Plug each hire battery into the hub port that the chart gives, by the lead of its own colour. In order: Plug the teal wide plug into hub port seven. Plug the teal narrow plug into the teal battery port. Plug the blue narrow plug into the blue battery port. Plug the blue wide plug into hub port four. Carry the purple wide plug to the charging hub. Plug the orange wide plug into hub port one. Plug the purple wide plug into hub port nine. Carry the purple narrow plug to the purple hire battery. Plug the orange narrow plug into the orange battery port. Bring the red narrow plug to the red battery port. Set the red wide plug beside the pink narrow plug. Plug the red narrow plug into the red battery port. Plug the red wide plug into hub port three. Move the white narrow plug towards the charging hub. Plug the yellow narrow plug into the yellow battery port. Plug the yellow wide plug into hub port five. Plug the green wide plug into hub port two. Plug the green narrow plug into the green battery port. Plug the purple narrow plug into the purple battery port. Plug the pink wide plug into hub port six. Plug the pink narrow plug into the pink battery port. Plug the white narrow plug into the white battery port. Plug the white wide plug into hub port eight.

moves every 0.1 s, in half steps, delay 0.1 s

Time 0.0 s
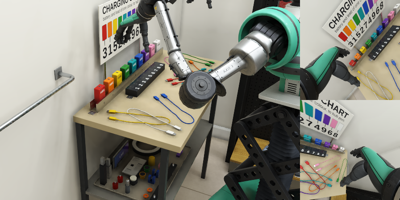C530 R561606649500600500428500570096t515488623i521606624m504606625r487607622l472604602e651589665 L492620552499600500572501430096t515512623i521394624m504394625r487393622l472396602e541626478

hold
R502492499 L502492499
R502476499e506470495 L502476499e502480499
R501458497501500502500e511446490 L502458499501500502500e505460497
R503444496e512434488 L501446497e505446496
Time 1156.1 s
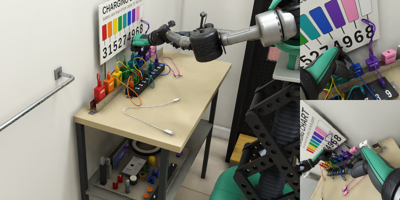C530 R539662668454518413413510548007t515531624i515563626m506544574r490540566l479539560e656642659 L494661636484590541587533463010t515471624i515435626m507456574r490460566l479461560e553610529

hold
hold
hold
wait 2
L502500499t500495500i500507500
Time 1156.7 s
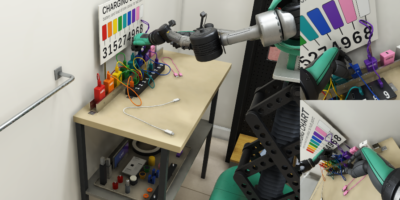C530 R539662668454518413413510548007t515531624i515563626m506544574r490540566l479539560e656642659 L494661637484590541587533463010t515471624i515435626m507456574r490460566l479461560e553610530

L502498499
L502498499t500495500i501508500
Li501508500
Lt501493498i502509497
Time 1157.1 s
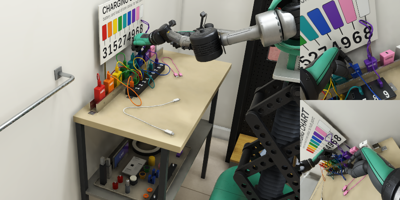C530 R539662668454518413413510548007t515531624i515563626m506544574r490540566l479539560e656642659 L495661637484590541587533463003t515467625i516441626m507456574r490460566l479461560e553610529

Lt502480493i504521491m500500498r500499498l500500498
Lt504468487i506532484m500500497r500500497l501500497
Lt504465484i505534482m500500497r500500497
Lm500500497r500500497l501499497
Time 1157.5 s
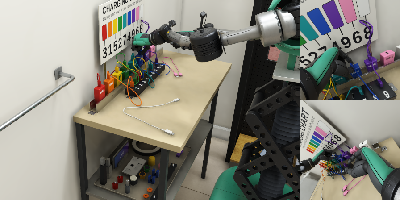C530 R539662668454518413413510548007t515531624i515563626m506544574r490540566l479539560e656642659 L495661637484590541587533463001t515466625i518444626m507456572r490460564l479461558e553610529

Lm500500497r500500497
Lm500500497r500500497l500500498
L497500499494500492500m500500497r500500497l500500498
L494500501491500484500
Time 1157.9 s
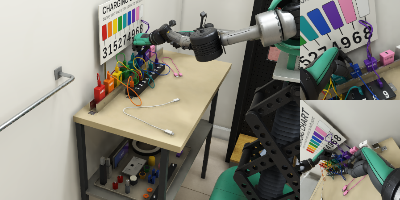C530 R539662668454518413413510548007t515531624i515563626m506544574r490540566l479539560e656642659 L495661637484590541587533463000t514465625i517444626m507456568r490460560l479460555e553610529

L493500503492500482500m500500497r500499498l500499498
L495500502494500485500e495478519
L496502502496500491500m500500497r500499498l500499498
L497502499
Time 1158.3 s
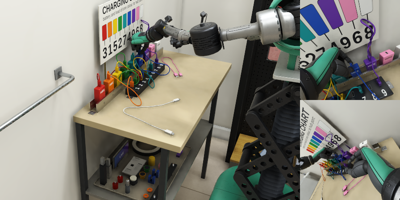C530 R539662668454518413413510548007t515531624i515563626m506544574r490540566l479539560e656642659 L494660638494593537590521461000t514465625i517444626m507456565r490459558l479459552e552606533

hold
Lm500499499r499498499l500499499
hold
hold
L496504502497500493500t505465484i507535481
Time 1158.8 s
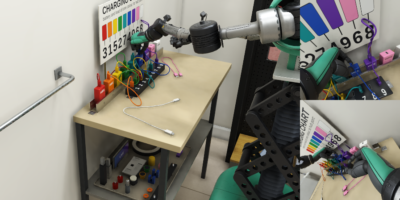C530 R539662668454518413413510548007t515531624i515563626m506544574r490540566l479539560e656642659 L494660638495593536590520461000t514465625i517444626m507455563r490458556l478458551e552605534

L495506502494500485500
L492508501491500484500
L494510501493500488500
L498510501497500493500
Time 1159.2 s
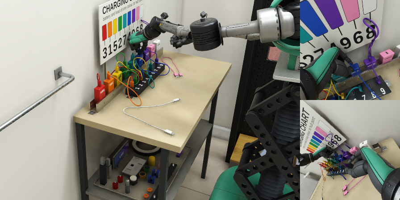C530 R539662667454518413413509548007t515531624i515563626m506544574r490540566l479539560e656642659 L493661638502594533591511461001t514465625i516444626m507455563r490457556l478458551e552603538

hold
hold
hold
hold
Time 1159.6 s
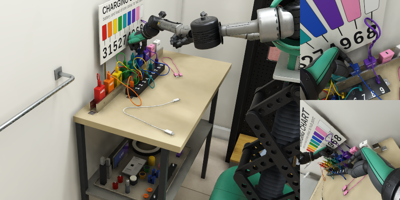C530 R539662667454518413413509548007t515531624i515563626m506544574r490540566l479539560e656642659 L493661638505595532592508461001t514465625i516444626m507455563r490457556l478458551e553603539

L499514498498498501500t506463482i508537479
L498516496498496501500t506462481
L499518498499494498500i508537478
L501518502
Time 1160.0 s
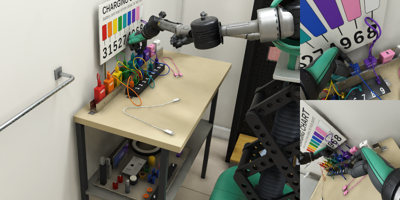C530 R540661667454518413413509548007t515531624i515563626m506544574r490540566l479539560e656642659 L493661638505595532592508462001t514465625i516444626m507455563r490457556l478458551e553603539

L500518500498496501500
L500518496
hold
L499518498497498499500
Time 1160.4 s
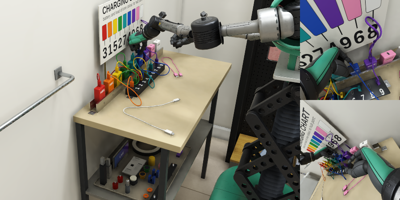C530 R540661667454518413413509548007t515531624i515563626m506544574r490540566l479539560e656642659 L493661638504595532593508464000t514465624i516444626m507455563r490457556l478458551e553603539

hold
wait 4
L501520497t506461480i508539476
L501522497
hold
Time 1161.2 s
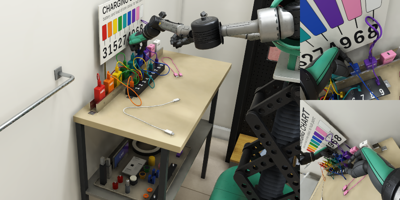C530 R540661667454518413413509548007t515531624i515563626m506544574r490540566l479539560e656642659 L493661638504595532593508465000t514465624i516444626m507455563r490457556l478458551e553603540

L500524496
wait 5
L499512498
L500502500
L498498501
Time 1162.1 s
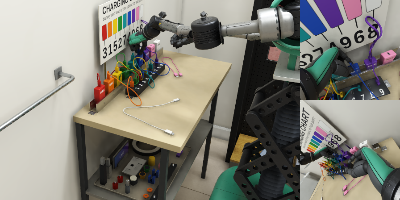C530 R540662668454518413413509548007t515531624i515563626m506544574r490540566l479539560e656642659 L493661638504595532593508465000t514465624i516444626m507455563r490457556l478458551e553603540

L499494498500500500500
hold
hold
L500496500
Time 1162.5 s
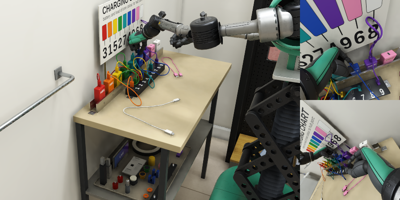C530 R539662668454518413413510548007t515531624i515563626m506544574r490540566l479539560e656642659 L493661638504595531593507465000t514465625i516444626m507455563r490457556l478458551e553603539

hold
hold
Lt506464482i507536479m500500501r500500501l500501501
L502498499t503479491i503520490m500499503r500501504l500500503
Lt502498499i500499498m500501508r500502508l501502504
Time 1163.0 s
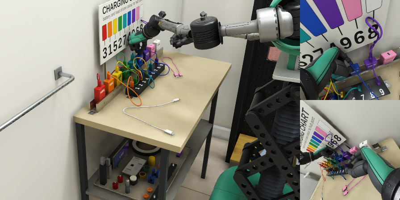C530 R539662668454518413413510548007t515531624i515563626m506544574r490540566l479539560e656642659 L493661638504595531593508465001t514465625i517444626m507455563r490457556l478458551e553603539

Lt501505500i497492499m500502509r500501506l501502504
Lt500506500i494491499m499501508r500500503l500501503
L502500499t500506500i496492500r500500502l500500502
Lt500503500i499497500r500500502l500500502
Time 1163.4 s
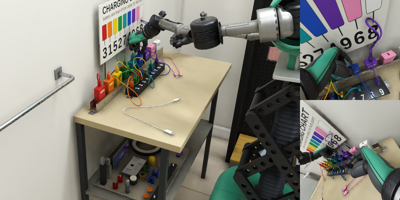C530 R539662668454518413413510548007t515531624i515563626m506544574r490540566l479539560e656642659 L493661638504595532593508465008t515470624i515437625m506456573r490459563l478460556e553603539

Lt500501500i499498500
Lt500499500r500500501l500500502
Lr500501501
Li499498501l501500501
L496498495
L496494491i499498501l501501501
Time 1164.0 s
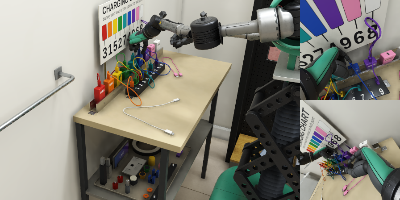C530 R539662668454518413413510548007t515531624i515563626m506544574r490540566l479539560e656642659 L493661638504595531593508465010t515471624i515435625m506456574r490460566l478460559e553603539

L494484485
L494474481i500500499e489482479
L495458483i500501499
L500444485
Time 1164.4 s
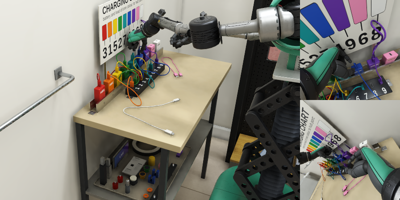C530 R539662668454518413413510548007t515531624i515563626m506544574r490540566l479539560e656642659 L492657635504595532593508465010t515471624i515435625m506456574r490460566l479461560e551601536

L509442481
L524448474
L545464463
L564478450e491490423
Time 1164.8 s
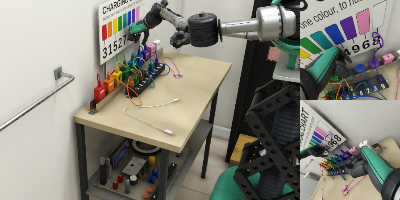C530 R539662668454518413413510548007t515531624i515563626m506544574r490540566l479539560e656642659 L495645631504595532593508465010t515471624i515436625m506456574r490460566l479461560e549597528

L577494442502504499500e496496415
L584500442504508500500e503504411
L588508442507514501500e511510410
L588510442510516502500e518510407
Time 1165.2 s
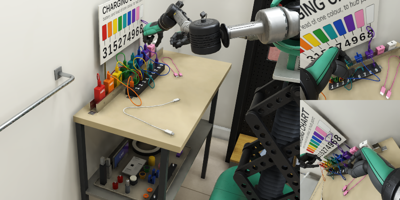C530 R539662668454518413413510548007t515531624i515563626m506544574r490540566l479539560e656642659 L511644619504594534592510462010t515471624i515436625m506456574r490460566l479461560e548596511

L588514442511518504500e524510411
L583514444510518502500
L566510456507514501500
L544506472504510500500
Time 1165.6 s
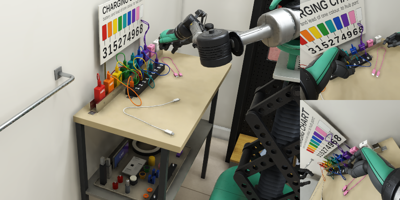C530 R539662668454518413413510548007t515531624i515563626m506544574r490540566l479539560e656642659 L529646607505592540587516452010t515471624i515436625m506456574r490460566l479461560e552598493

L522504486
L509502496502502499500
hold
hold
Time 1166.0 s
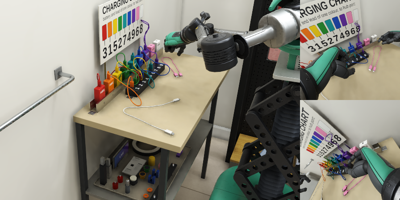C530 R539662668454518413413510548007t515531624i515563626m506544574r490540566l479539560e656642659 L533647605506591542585517450010t515471624i515436625m506456574r490460566l479461560e555599487

hold
R503496501503500501500 L500500500
R514486503514494507500
R535468506533484516500e515504500
R558452514555474526500e523506497
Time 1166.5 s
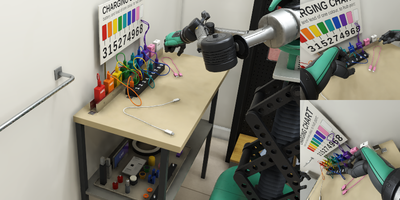C530 R541660668456522413411503546007t515531624i515563626m506544574r490540566l479539560e657642659 L533647605506591542585517450010t515471624i515436625m506456574r490460566l479461560e555599487

R582448523573468532500e529506496
R598450536583466531500e533502496
R605462541584468527500e533502496
R599472542574470520500e530502498
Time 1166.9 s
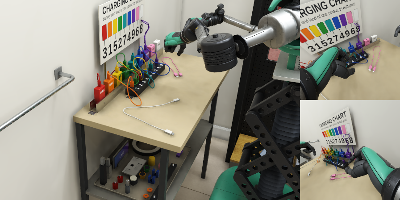C530 R559651674466559427407467516007t515531624i515563626m506544574r490540566l479539560e664643658 L533647605506591542585517450010t515471624i515436625m506456574r490460566l479461560e555599487

R576484534556478513500e522500499
R544490520533486505500e511498500
R517496508
hold
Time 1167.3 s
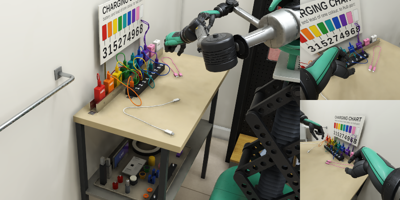C530 R573649681469579447410458491007t515531624i515563626m506544574r490540566l479539560e669643658 L533647605506591542585517450010t515471624i515436625m506456574r490460566l479461560e555599487

R500500500
R500498500500500500500
L503500501t500499500
L509504507498494501500t501494499i501505499m500500499r500500499l500500499
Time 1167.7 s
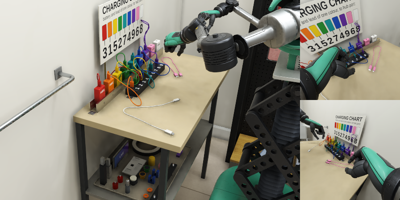C530 R573649681469579446410458490007t515531624i515563626m506544574r490540566l479539560e669643658 L533647605506591542585517450010t515471624i515436625m506456574r490460566l479461560e555599487

L522510515496486500500t500499500i501500500m500501500r500500501l501500500
L537518525495478498500t500501500i500499500r500500501l500500501
R500500500 L546524535492470497500i499498501m500500501l500500501e485530570
L545528544489466496500
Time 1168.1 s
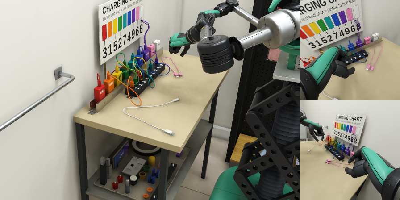C530 R573649681469579447410458490007t515531624i515563626m506544574r490540566l479539560e669643658 L539650608502592539590515460007t515469624i516437625m506457574r490460567l479461560e554603492

L538528551489464496500r500500499
L527532556489462496500
L512532562489462496500
L498530571491462493500e515520620
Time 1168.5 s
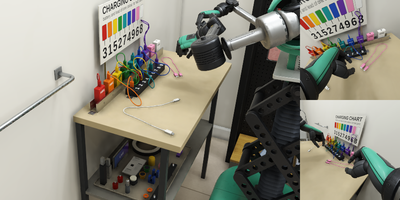C530 R573649681469579447410458490007t515531624i515563626m506544574r490540566l479539560e669643658 L545657619496595532598509485009t515470624i515436626m506456575r490460566l479461560e552611513

L485530576491464493500
L468530582491464493500
L459532581492464492500
L461538571495470493500
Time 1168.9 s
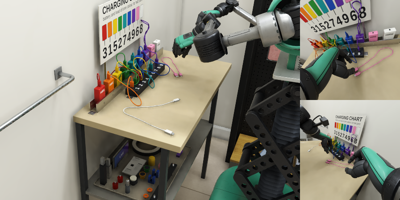C530 R573649681469579447410458490007t515531624i515563626m506544574r490540566l479539560e669643658 L541663635494597524599503511009t515470624i515436626m506456575r490460566l479461560e557614539

L469542553496476495500
L482546530497484499500
L491544510500492500500
L495534502500496500500
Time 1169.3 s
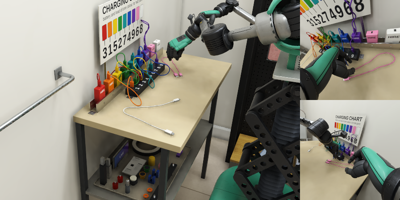C530 R573649681469579446410458490007t515531624i515563626m506544574r490540566l479539560e669643658 L536673645494598520596501527009t515470624i515436626m506456575r490460566l479461560e567615557

L497522499
L500510500
hold
hold
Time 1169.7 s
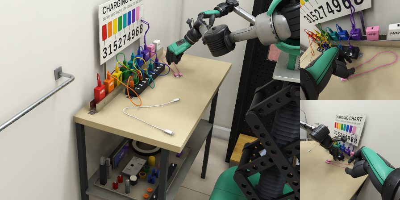C530 R573649681469579446410458490007t515531624i515563626m506544574r490540566l479539560e669643658 L535677645494598520596500528009t515470624i515436626m506456575r490460566l479461560e570616558

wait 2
L500506500e498496501
L500516500e502498504
L500524500502500499500
L501528502
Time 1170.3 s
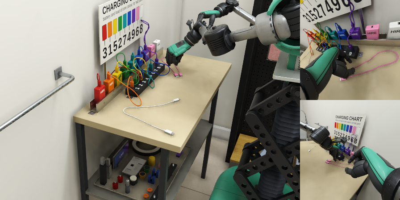C530 R573649681469579446410458490007t515531624i515563626m506544574r490540566l479539560e669643658 L535679645494598520596500528009t515470624i515436626m506456575r490460566l479461560e570616559

L500526500
L503520501
L500516500
L500512500
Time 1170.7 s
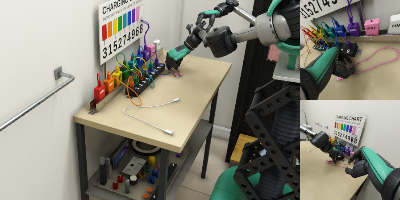C530 R573649681469579446410458490007t515531624i515563626m506544574r490540566l479539560e669643658 L535684645494598520596500528009t515470624i515436626m506456575r490460566l479461560e572618559

L499510498
L500508500
hold
Lm500500499
